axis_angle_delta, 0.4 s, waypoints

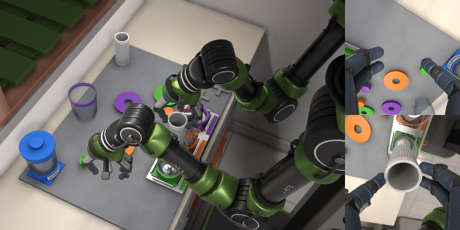R 400 113 1098, 0 0 -100, -94 -34 0, 44, tips 0 -31 145, 12 31 147, -12 30 147. L 520 271 979, 0 0 -100, 92 39 0, 54, tips 0 36 145, 12 -35 147, -12 -35 147. Base. Camera 233 692 1918, 18 -57 -80, -91 -41 9

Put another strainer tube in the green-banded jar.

right position: 0.0 0.1 -7.1; rotation: 0.51 -0.86 0.00 0.4; gripper: 2.9; thumb: 0.0 1.1 -0.2; index: 0.0 -1.1 -0.2; middle: 0.0 -1.0 -0.2
left position: 0.0 0.0 0.0; gripper: 5.4; thumb: 0.0 0.0 0.0; index: 0.0 0.0 0.0; middle: 0.0 0.0 0.0
base: 0.0 0.0 0.0
